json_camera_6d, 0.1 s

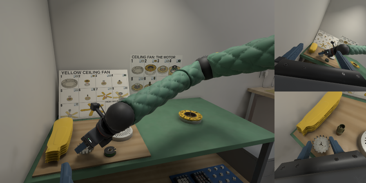R -192 195 555, -67 57 47, 41 -25 88, 59. L -166 142 216, -37 -35 86, 92 -26 28, 110. Base. Camera 416, 3 -96 -29
{"right": {"position": [-0.192, 0.195, 0.555], "rotation": [-0.619, -0.783, 0.068, 0.410, -0.248, 0.878], "gripper": 0.059}, "left": {"position": [-0.166, 0.142, 0.216], "rotation": [-0.129, -0.899, -0.419, 0.922, -0.265, 0.283], "gripper": 0.110}, "base": [0.000, 0.000, 0.000]}

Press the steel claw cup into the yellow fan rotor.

{"right": {"position": [-0.191, 0.195, 0.554], "rotation": [-0.618, -0.783, 0.068, 0.410, -0.248, 0.878], "gripper": 0.044}, "left": {"position": [-0.166, 0.142, 0.216], "rotation": [-0.128, -0.899, -0.418, 0.922, -0.263, 0.284], "gripper": 0.110}, "base": [0.000, 0.000, 0.000]}
